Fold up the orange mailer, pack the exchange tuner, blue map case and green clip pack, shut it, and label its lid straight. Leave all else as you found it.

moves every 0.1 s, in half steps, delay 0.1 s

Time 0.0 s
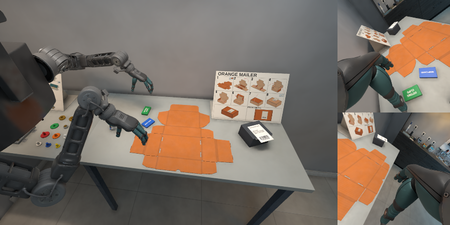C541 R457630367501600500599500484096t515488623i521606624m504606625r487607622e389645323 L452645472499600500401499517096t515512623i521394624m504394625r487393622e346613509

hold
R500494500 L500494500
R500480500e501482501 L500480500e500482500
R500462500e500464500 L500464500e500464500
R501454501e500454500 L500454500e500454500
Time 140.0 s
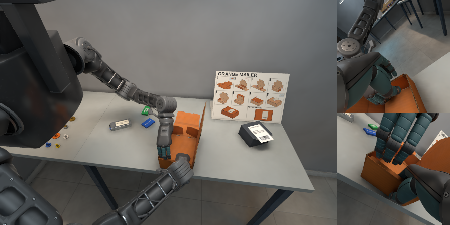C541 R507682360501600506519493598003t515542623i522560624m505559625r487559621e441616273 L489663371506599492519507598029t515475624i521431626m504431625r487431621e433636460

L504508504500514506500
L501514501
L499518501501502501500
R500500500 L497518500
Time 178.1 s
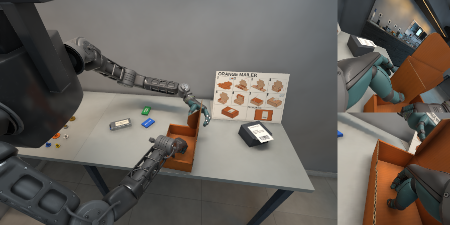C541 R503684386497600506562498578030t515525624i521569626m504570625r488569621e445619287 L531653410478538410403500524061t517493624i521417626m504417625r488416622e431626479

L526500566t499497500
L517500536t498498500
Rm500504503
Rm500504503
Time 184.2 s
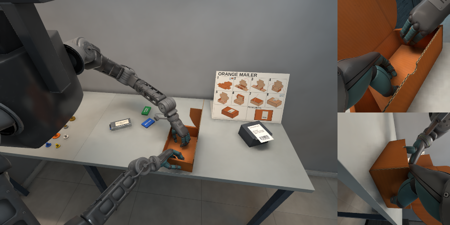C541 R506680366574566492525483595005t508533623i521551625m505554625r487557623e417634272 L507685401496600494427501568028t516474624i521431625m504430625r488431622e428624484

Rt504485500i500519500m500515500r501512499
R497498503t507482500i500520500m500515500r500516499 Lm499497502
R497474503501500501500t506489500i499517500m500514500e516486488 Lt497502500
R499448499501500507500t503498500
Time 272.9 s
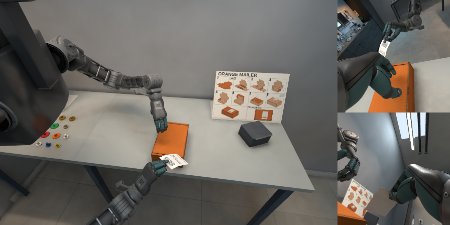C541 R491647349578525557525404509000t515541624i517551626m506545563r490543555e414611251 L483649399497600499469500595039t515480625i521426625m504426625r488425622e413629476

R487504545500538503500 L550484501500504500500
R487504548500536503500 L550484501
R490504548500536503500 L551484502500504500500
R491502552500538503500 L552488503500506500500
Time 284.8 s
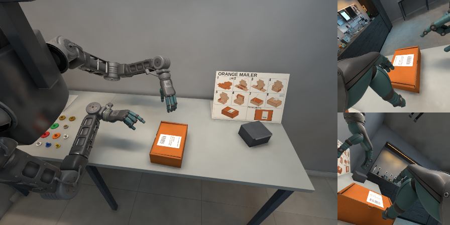C541 R456647401573567484562426472057t515497624i515596626m506543574r490540566e398646325 L490643432494600497461500592083t515503625i521405625m504404625r488404621e408621490

hold
hold
hold
hold
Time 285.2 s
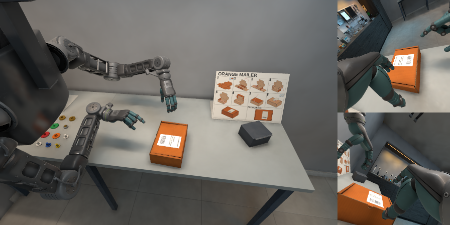C541 R456647401573567484562426472057t515497624i515596626m506543574r490540566e398646325 L490643432494600497461500592083t515503625i521405625m504404625r488404621e408621489

hold
hold
hold
hold
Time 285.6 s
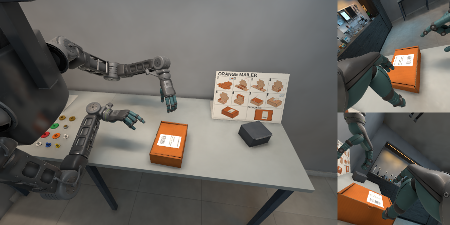C541 R456647401573567484562426472057t515497624i515596626m506543574r490540566e398646325 L490643432494600497461500592083t515503625i521405625m504404625r488404621e408621489

done
